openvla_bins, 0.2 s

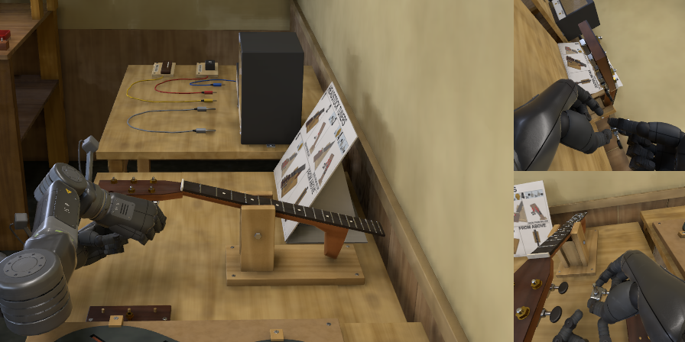R -210 106 1542, 15 40 91, 97 10 -20, 11, tips 15 30 124, 15 65 126, 7 45 65, -10 42 58, -21 41 53. L -251 117 1561, 94 -14 -30, -23 38 -90, 14, tips 15 -27 124, 15 -67 126, 7 -44 74, -10 -40 66, -21 -39 60. Base. Camera 865, 2 -92 -39

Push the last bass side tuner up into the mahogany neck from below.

128 128 129 128 128 128 0 128 128 128 128 128 128 128 128 128 128 128 128 128 128 128 128 128 129 128 128 128 36 128 128 128 128 128 128 128 128 128 128 128 128 128 128 128 128 128 128
